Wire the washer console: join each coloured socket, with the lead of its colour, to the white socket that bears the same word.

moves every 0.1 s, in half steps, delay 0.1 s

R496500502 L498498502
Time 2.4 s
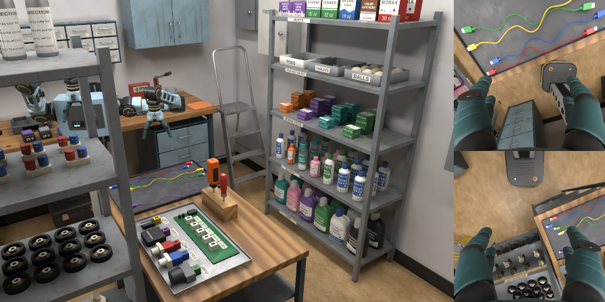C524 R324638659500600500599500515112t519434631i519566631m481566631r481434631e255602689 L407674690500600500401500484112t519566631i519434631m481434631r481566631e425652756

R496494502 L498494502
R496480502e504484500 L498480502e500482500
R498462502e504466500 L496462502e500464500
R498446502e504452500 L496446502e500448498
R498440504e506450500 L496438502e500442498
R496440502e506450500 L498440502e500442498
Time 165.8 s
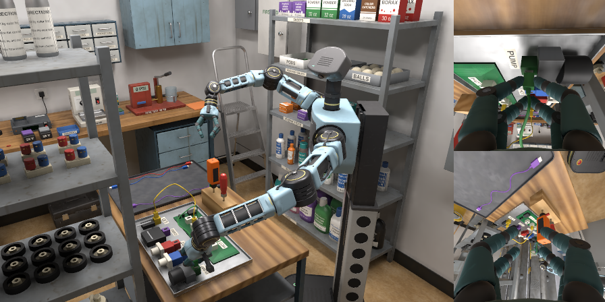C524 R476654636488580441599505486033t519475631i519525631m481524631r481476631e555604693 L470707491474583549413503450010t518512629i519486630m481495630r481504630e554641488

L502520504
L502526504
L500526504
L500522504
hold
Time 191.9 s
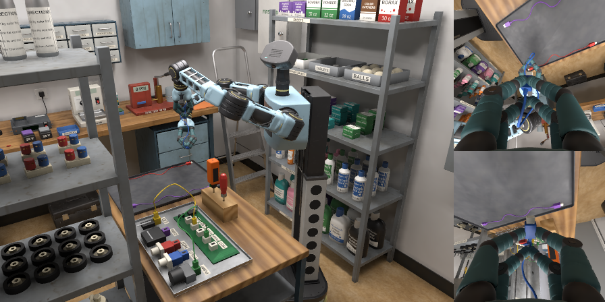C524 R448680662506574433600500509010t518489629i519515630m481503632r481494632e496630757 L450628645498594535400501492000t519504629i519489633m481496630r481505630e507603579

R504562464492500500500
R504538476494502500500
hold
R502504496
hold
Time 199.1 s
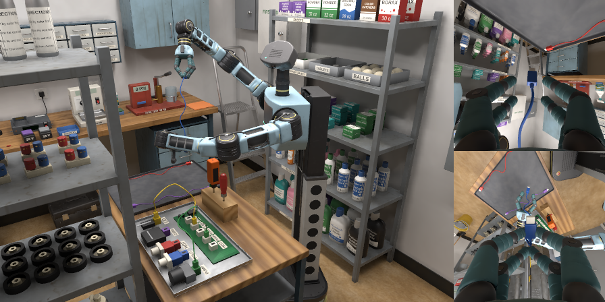C524 R450593670497591458600500492010t518489629i519515630m481503632r481494632e502589728 L447676653529550582404511527038t518527631i519473631m481473631r481527631e501644577

L506504524494510512500t500491497i500514496m500514496r500485496
L508502522t500499500i500502500m500501500r500499500
L506498516t500490498i500513497m500514496r500486496
L506498508t500503502i500496502m500495502r500505502
Lr500505501
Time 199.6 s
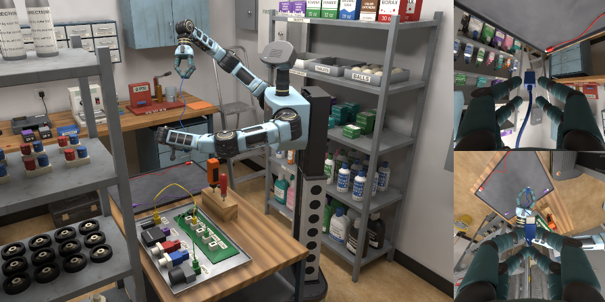C524 R450593671497591458600500492010t518489629i519515630m481503632r481494632e502589728 L447677658530555578406506532022t518520630i519481629m481482630r481518630e500642581

Li500493502r500508502
Lt500495500i500503501m500503501r500497501
Li500504500m500505500r500496500
Li500505500r500495500
Lt500495500i500505500m500505500r500495500
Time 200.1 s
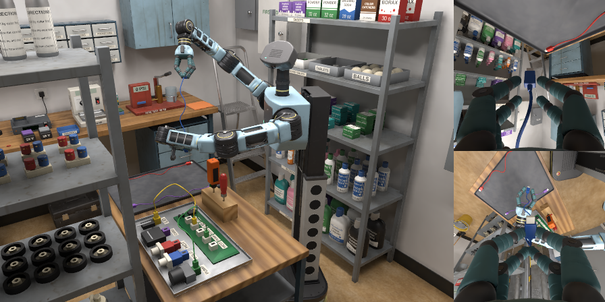C524 R450593671497591458600500492010t518489629i519515630m481503632r481494632e502589728 L447677658530555578406506532021t518518631i519481631m481481631r481519631e500642581

Lt500495500i500505500m500505500r500495500
Lt500495500i500505500m500505500r500495500
Lt500501500i500500499m500505500r500495500
Li500500499m500505500r500495500
Lm500505500r500495500
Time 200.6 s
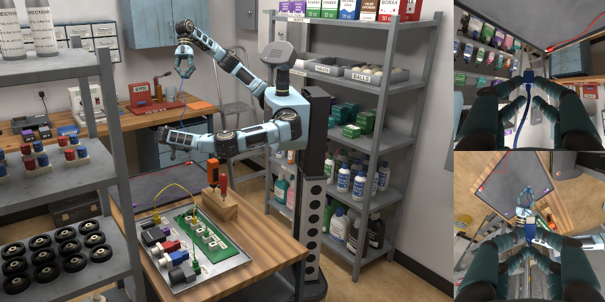C524 R450593671497591458600500492010t518489629i519515630m481503632r481494632e502589728 L447677658530555578406506532015t518514632i519483632m481488631r481512631e500642581

Lm500505500r500495500
Lm500505500r500495500
Lt500492497i500510497m500510496r500491496
Lt500478490i500530485m500527482r500473482
Lt500468480i500543468m500540464r500460464
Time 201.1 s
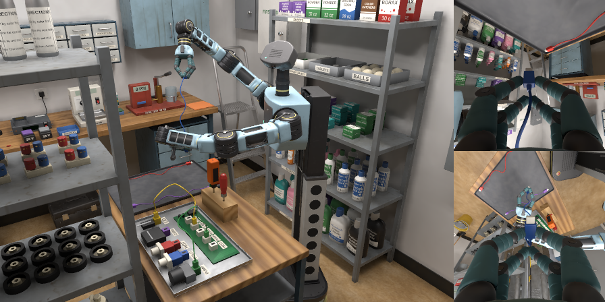C524 R450593671497591458600500492010t518489629i519515630m481503632r481494632e502589728 L447677658530555578406506532015t518515631i519484631m481493631r481507631e500642581

L504496498t500467478i500546463m500542460r500459460
L504484490496498502500t500469479
R504502500 L506468480490494502500i500546462
R502514502498500502500 L508444460480488504500t500470480
R502532504496500502500 L512424446474484506500
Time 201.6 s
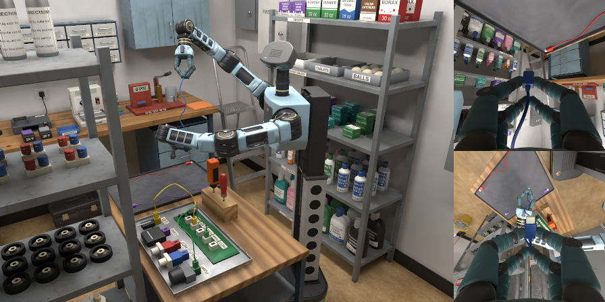C524 R450593671497591458600500492010t518489629i519515630m481503632r481494632e502589729 L448674656529557577405506531010t518511630i519485631m481495630r481504630e500641579

R502562510492498500500 L514404434470482508500
R502588514490496500500e492542578 L514396434466480508500
R500610518488494500500e494554584 L512392446464480508500
R498620520488494500500e496560580 L510392466464478508500e518410498
R498624520488494500500e498566574 L508390492462478508500
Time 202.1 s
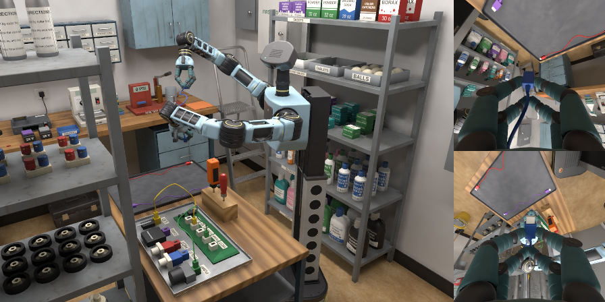C524 R449608672497588453600500494010t518489629i519515630m481503632r481494632e501596743 L450655643515575565401506515010t518511630i519485631m481495630r481504630e506625567

R498624520488492500500e500566564 L506390512462478508500
R500624516486492500500e500564554 L506392526464478508500
R500622510488494500500 L506400530466480506500
R500618496488494500500 L504422524474484506500
R502612484488494500500 L504446516482488504500
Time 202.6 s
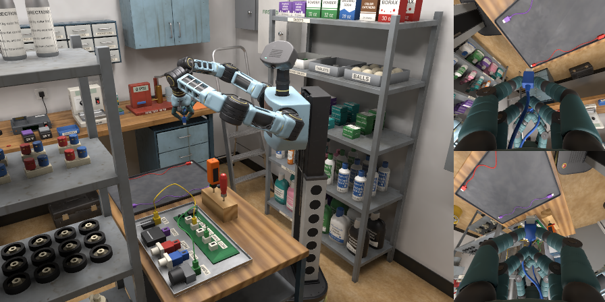C524 R448633675500584445600500499010t518489629i519515630m481503632r481494632e501611758 L450633643502590545400503498010t518511630i519485631m481495630r481504630e508605576

R502610470488494500500 L502470506
R504608458490494500500 L502488500496498502500
R504606454490496500500
R504604454490496500500
R504604454488496500500
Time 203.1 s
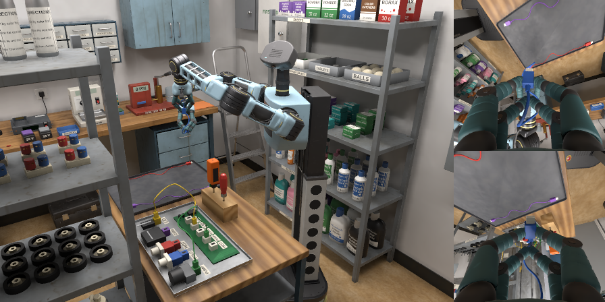C524 R448661669503578438600499504010t518489629i519515630m481503632r481494632e499622760 L450624646497594534400500491010t518511630i519485631m481495630r481504630e508599583

R504604456488494500500e478548476
R504602458490496500500
R502592460492496502500
R502574468492498502500
R502550476494498502500
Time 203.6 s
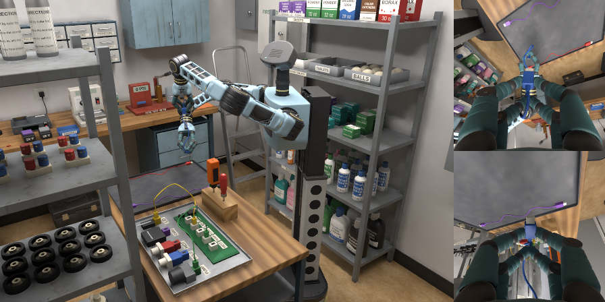C524 R449682660506573432600499508010t518489629i519515630m481503632r481494632e495633755 L450624646497594534400500491010t518511630i519485631m481495630r481504630e508599583

R502526488
R504510494
hold
hold
hold
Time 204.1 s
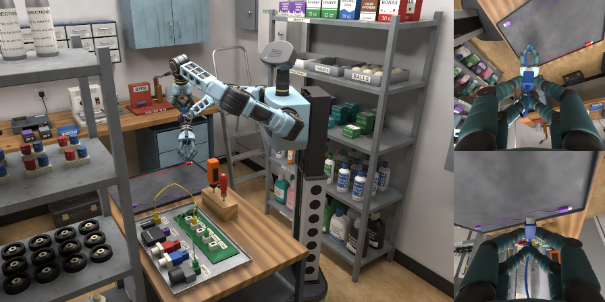C524 R449691656506571429600500509010t518489629i519515630m481503632r481494632e494637753 L450624646497594534400500491010t518511630i519485631m481495630r481504630e508599583

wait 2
R502496500t501527483i500458468m500458460r500541462
Rt501510494i500478487m500480484r500520485
R502496500t500488501i500506499m500515498r500487498
R502496500t500480502i500517501m500529499r500474500
R502494506t500479502i500521501m500532500
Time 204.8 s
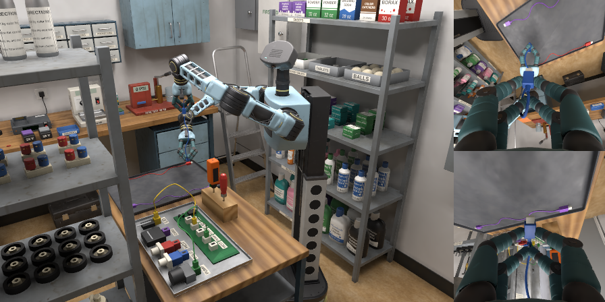C524 R449691656506571430600500509012t519486629i519514630m481505630r481493630e494637753 L450624646497594534400500491010t518511630i519485631m481495630r481504630e508599583

R502490512498500500500t500486501i500516501m500524500
R500484522496500500500t500496500i500507500m500509500
R500478532i500501500m500501500
R500472536496500500500
R500466534t500501500
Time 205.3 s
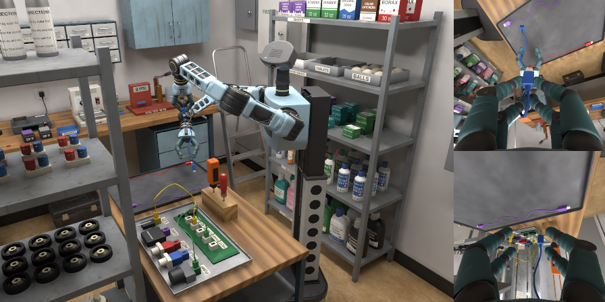C524 R448689660506570428600500509050t519467631i519533631m481534631r481469631e495637756 L450624646497594534400500491010t518511630i519485631m481495630r481504630e508599583

R500460528m500499500
R500458524
R502462516
R502472510
R502484504
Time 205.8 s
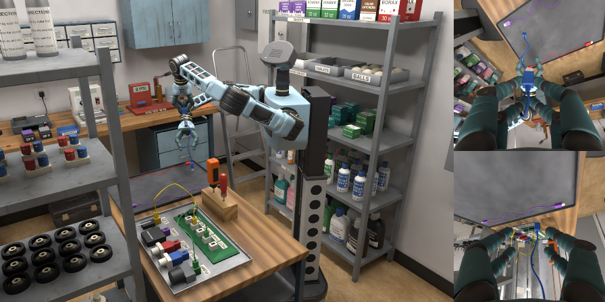C524 R448680666506569428600500508048t519468631i519532631m481533631r481468631e498634761 L450624646497594534400500491010t518511630i519485631m481495630r481504630e508599583

R502492502
R502496500498500500500
hold
hold
hold
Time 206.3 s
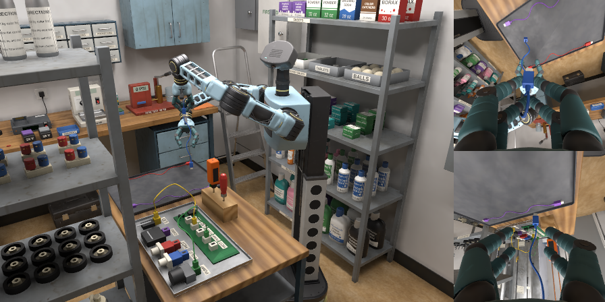C524 R448678667506568427600500509048t519468631i519532631m481533631r481468631e499634761 L450624646497594534400500491010t518511630i519485631m481495630r481504630e508599583

hold
hold
hold
hold
hold
